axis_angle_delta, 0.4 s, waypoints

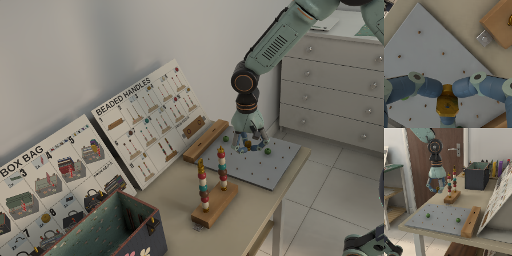R 455 36 907, -1 0 -100, 100 1 -1, 14, tips 0 -15 132, 13 7 132, -13 7 132. Base. Camera 232 906 1610, 35 -75 -56, -93 -36 -10

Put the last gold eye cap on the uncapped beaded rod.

position: 1.8 3.9 6.1; rotation: 0.01 0.01 1.00 25.8; gripper: 0.0; thumb: 0.0 0.3 -0.1; index: -0.4 -0.2 -0.2; middle: 0.5 -0.3 -0.3
base: 0.0 0.0 0.0
